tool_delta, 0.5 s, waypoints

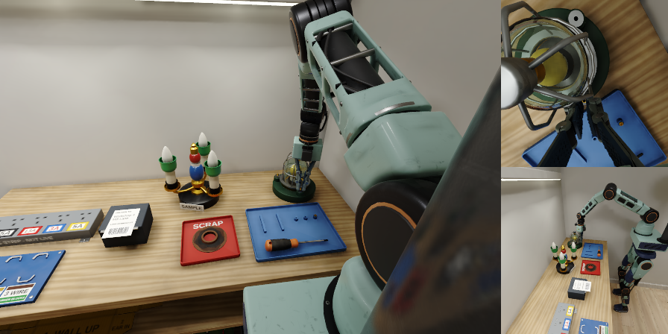R 202 504 724, 0 100 0, 98 0 -21, 7. Base. Camera 580, 1 51 86, 100 -2 0

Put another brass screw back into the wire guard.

R499500499500500503493 B500500500
